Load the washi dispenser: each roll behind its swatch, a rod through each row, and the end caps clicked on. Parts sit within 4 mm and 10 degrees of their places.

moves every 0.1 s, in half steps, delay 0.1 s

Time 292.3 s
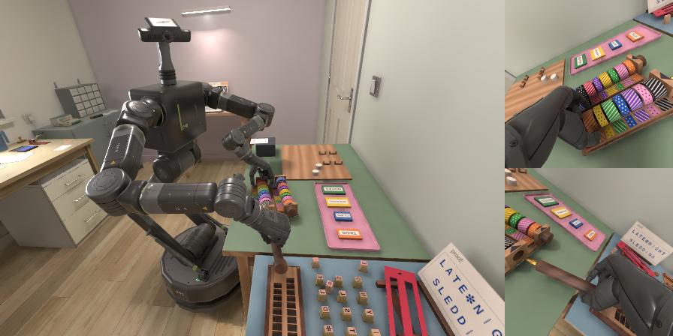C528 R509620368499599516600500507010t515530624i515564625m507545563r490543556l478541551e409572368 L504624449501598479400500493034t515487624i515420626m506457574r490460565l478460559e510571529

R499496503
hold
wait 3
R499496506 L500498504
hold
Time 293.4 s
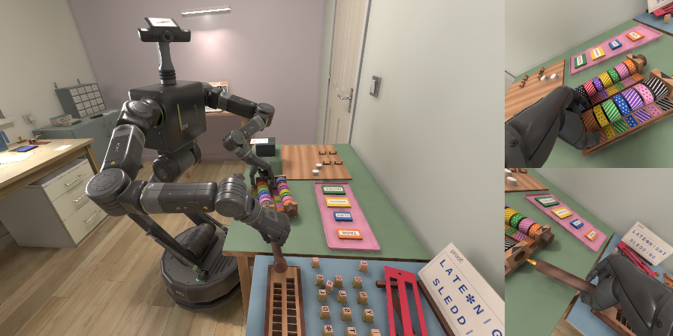C528 R509620368499599516600500507010t515530624i515564625m507545563r490543556l478541551e409572368 L504624449501598479400500493034t515487624i515420626m506457574r490460565l478460559e510571529

R497496507502498499500 Lt500494500i500505500
R498498515503498501500
R496500524504500500500 Lt500494500i500505500
R496502528504500500500 Lt500496500i500505500
R496504528504500500500 Lt500496500i500505500
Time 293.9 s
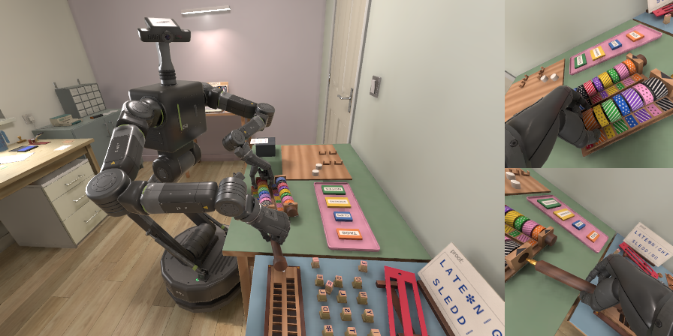C528 R509620371499598518600500507010t515530624i515564625m507545563r490543556l478541551e409572368 L504624449501598479400500493026t515482624i515424626m506457574r490460565l478460559e510571530

R499502529 Lt500499500i500502500
R498502527503500501500 Lt500495499i500506499m500500499r500499499l501500499
R496502528503500501500 Lt500491498i501510498m500500497r500500497l501500497
R496502528 Lt500489498i501511498
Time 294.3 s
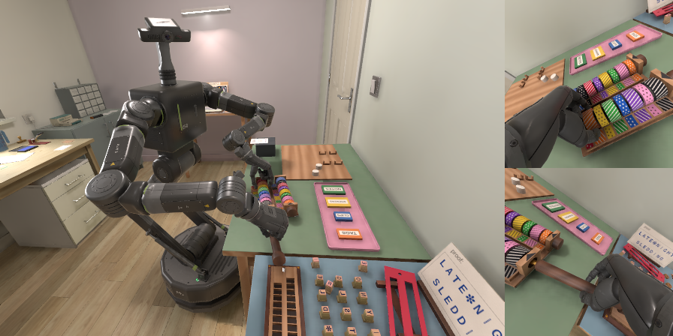C528 R509621376499598520600500507010t515530624i515564625m507545563r490543556l478541551e408573368 L504624449501598479400500493025t515481624i515426626m506457574r490460565l478460559e510571530

R497502525503500501500 Lt500488498i501512498m500500497r500500497
R498500520 Lt501488498m500500497r500500497l500500498
R499500513 Lm500500497l501500498
Lm500500497r500500497l501499498
